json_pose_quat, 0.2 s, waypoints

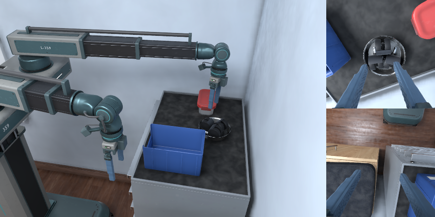R 562 -237 169, 0 0 -100, 0 100 0, 80. L 863 208 169, -3 -9 -100, 37 92 -9, 53. Camera 842 -841 870, -16 80 -58, 98 19 0
{"right": {"position": [0.562, -0.237, 0.169], "rotation": [0.001, 0.000, -1.000, 0.000], "gripper": 0.080}, "left": {"position": [0.863, 0.208, 0.169], "rotation": [0.007, -0.190, -0.981, 0.045], "gripper": 0.053}}

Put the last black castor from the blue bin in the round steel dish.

{"done": true}
